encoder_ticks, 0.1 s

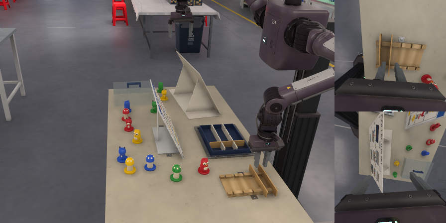R joints 147 43 -147 94 -76 37 -162, 496 -339 414, 0 0 -100, 95 31 0, 110. L joints 88 99 -121 116 -59 -14 16, 274 437 103, 0 0 -100, 100 5 0, 24. Torso joints 841. Base. Camera 755 1404 840, -10 -88 -46, -99 10 3
3723,2533,379,3122,1180,2472,206,110,3046,3175,667,3368,1379,1890,2228,24,841,0,0,2048

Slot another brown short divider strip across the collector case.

3723,2532,379,3121,1180,2472,205,110,3034,3159,654,3355,1406,1889,2227,24,841,0,0,2048
